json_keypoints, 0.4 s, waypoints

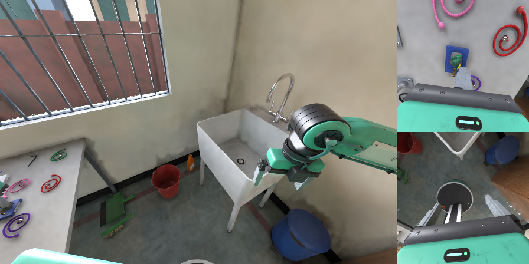R 377 -194 302, 0 0 -100, 0 -100 0, 110. L 288 882 57, 0 0 -100, 53 -85 0, 0. Base. Camera 139 13 664, 77 9 -63, 12 -99 0
{"right": {"points": [376.9, -194.4, 421.8, 376.7, -129.5, 301.8, 376.6, -259.5, 301.8]}, "left": {"points": [288.1, 882.3, 177.4, 292.8, 873.4, 57.4, 282.3, 890.4, 57.4]}, "base": [0.0, 0.0, 0.000]}

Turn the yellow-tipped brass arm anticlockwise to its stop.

{"right": {"points": [376.5, -194.6, 421.9, 376.4, -129.6, 301.9, 376.4, -259.6, 301.9]}, "left": {"points": [284.7, 894.0, 176.8, 289.8, 885.3, 56.8, 279.0, 902.7, 56.8]}}
